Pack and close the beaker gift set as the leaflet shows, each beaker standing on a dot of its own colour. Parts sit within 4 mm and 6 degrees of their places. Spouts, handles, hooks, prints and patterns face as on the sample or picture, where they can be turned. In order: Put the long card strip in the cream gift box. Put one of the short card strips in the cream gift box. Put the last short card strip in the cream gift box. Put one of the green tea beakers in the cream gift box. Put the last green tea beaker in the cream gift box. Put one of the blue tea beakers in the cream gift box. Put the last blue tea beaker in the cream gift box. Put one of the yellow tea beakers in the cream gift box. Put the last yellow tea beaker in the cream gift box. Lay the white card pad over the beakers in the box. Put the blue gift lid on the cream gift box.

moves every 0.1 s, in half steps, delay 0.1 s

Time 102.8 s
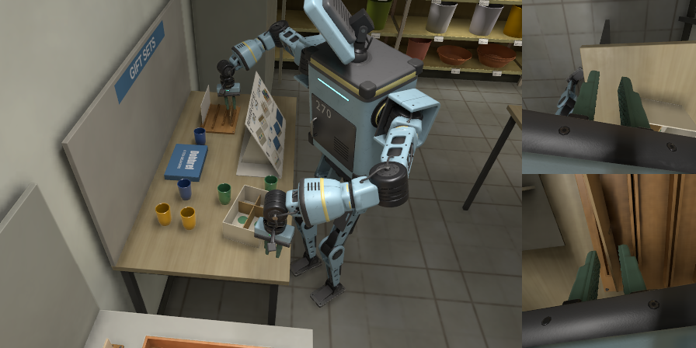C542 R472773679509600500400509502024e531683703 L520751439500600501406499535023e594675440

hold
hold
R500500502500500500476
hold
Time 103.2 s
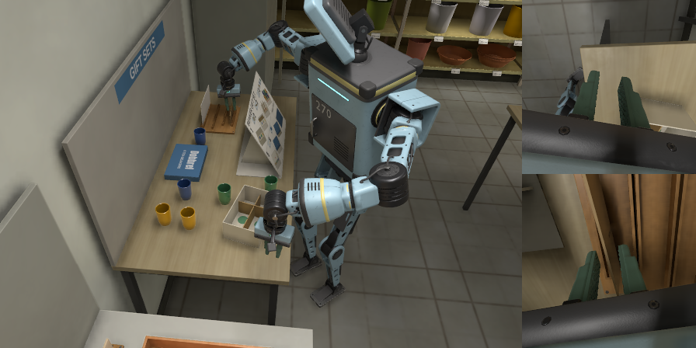C542 R473773679509600500400509502021e531683703 L520751439500600501406499535023e594675440

R500500500
hold
hold
hold
R502488500
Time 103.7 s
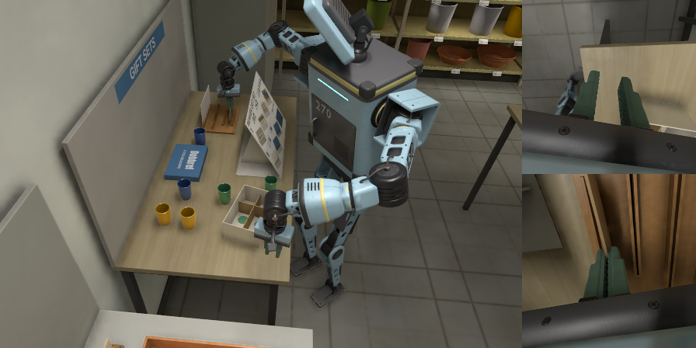C542 R472773679509600500400509503002e531683703 L520751439500600501406499535023e594675440

R502464500
R501438492500498500500
R501418478498496500500
R496424450500492500500
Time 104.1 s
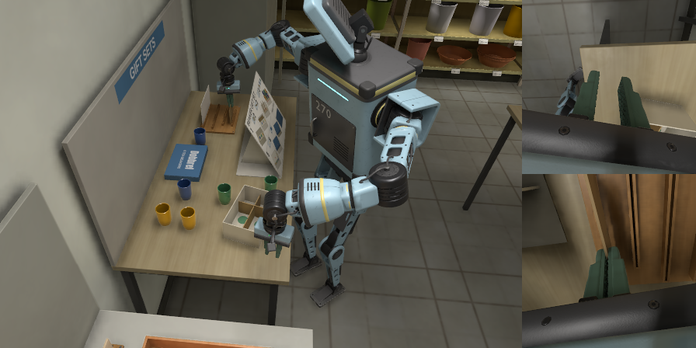C542 R472764678509600501400509502002e535683705 L520751439500600501406499535023e594675440

R491452408500486500500e466502488
R487476379500480500500e437502476
R488488370500478502500e425494467
R488492370498480502500e420490459
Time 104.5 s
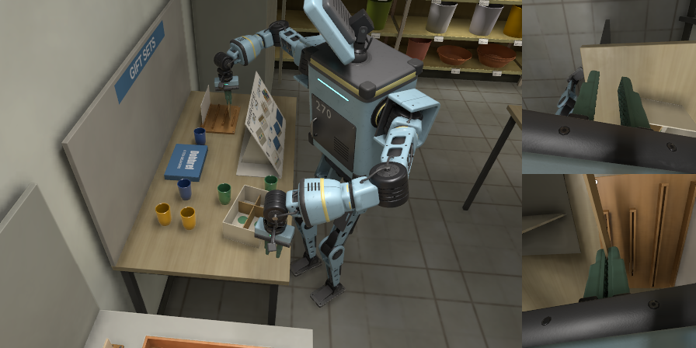C542 R470754658508600502401508491002e524682700 L520751439500600501406499535023e594675439

R490494370498480502500
R488490370498480502500
R492492372498480500500
R494492370498480502500e414488422
